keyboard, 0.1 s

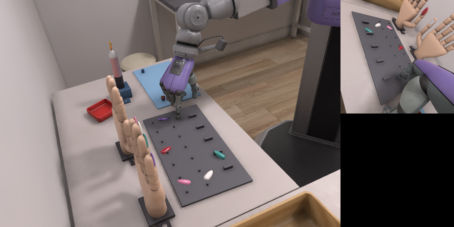R -9 487 659, 10 99 14, -59 17 -79, 43, tips 15 5 121, 15 89 122, 6 37 87, -8 31 79, -18 32 70. Base. Camera 1312, -7 61 79, 99 11 0

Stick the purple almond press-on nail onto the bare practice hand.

> a1 r4 k1 q1 x9 thumb 0 3 -6 index 0 -3 -6
